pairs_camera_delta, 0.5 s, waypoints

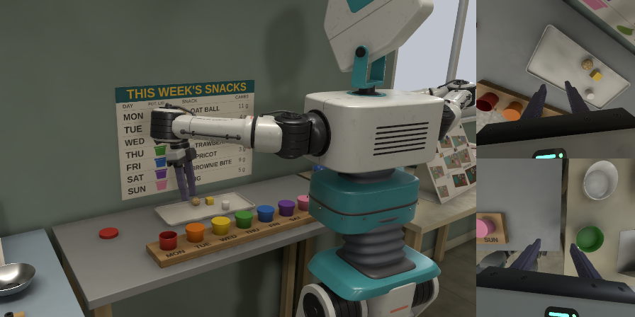R 457 53 1564, -2 95 30, 90 -11 42, 75. L -166 122 1423, 15 96 23, 34 -27 90, 48. Base. Camera 633, 2 -95 -30

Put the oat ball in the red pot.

R: position x=+0 y=+0 z=+0 rotation rx=-0.1 ry=+0.0 rz=+0.1 | L: position x=+13 y=-11 z=+103 rotation rx=+3.8 ry=-2.9 rz=+9.8 | base forward=+0 left=+0 turn_left=+0.0
